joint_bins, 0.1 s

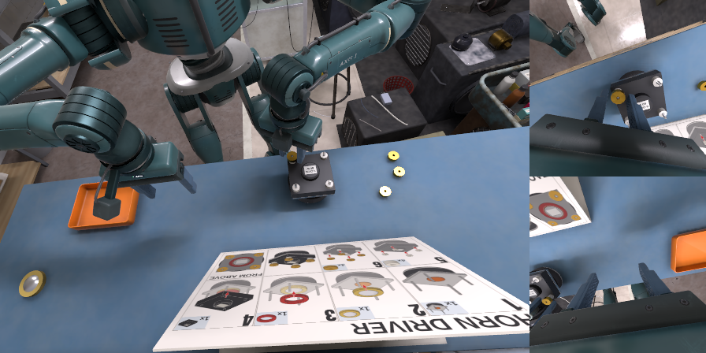R joints 103 47 -92 108 -79 95 -99, 428 -190 164, -1 0 -100, -34 -94 1, 72. L joints 83 26 -80 103 85 -98 -157, 429 64 94, 1 0 -100, 79 61 0, 33. Torso joints 378. Base. Camera 705 -56 587, -45 8 -89, 41 90 -13

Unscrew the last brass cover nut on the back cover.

128 128 128 128 128 128 128 167 128 128 128 128 128 128 128 76 128 128 128 128
